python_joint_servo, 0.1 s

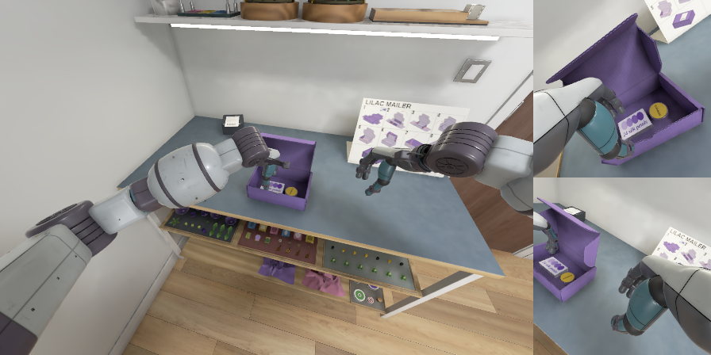R joints 85 79 -69 127 58 -57 60, 618 -315 1007, 1 20 -98, 100 -3 0, 50, tips 21 23 153, 30 93 155, 6 93 155. L joints 77 31 -63 110 34 -81 50, 713 -11 928, 1 0 -100, -96 29 -1, 61, tips 21 -17 153, 30 -98 155, 6 -99 155. Torso joints 481. Base. Head 0 45. Camera 197 -1 1446, 71 0 -71, 0 -100 0
right.servo_j([1.487, 1.384, -1.206, 2.218, 1.010, -0.992, 1.052])
right.gripper.move(0.050)
right.move_thumb(0.021, 0.023, 0.153)
right.move_index(0.030, 0.093, 0.155)
right.move_middle(0.006, 0.093, 0.155)
left.servo_j([1.348, 0.542, -1.108, 1.919, 0.596, -1.409, 0.868])
left.gripper.move(0.061)
left.move_thumb(0.021, -0.017, 0.153)
left.move_index(0.030, -0.098, 0.155)
left.move_middle(0.006, -0.099, 0.155)
torso.move(0.481)
base.move(0.000, 0.000, 0.000)
head.move(0.002, 0.784)

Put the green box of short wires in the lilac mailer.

right.servo_j([1.488, 1.383, -1.206, 2.217, 1.010, -0.993, 1.051])
right.gripper.move(0.051)
right.move_middle(0.006, 0.092, 0.155)
left.servo_j([1.330, 0.619, -1.089, 2.006, 0.625, -1.425, 0.873])
head.move(0.000, 0.784)
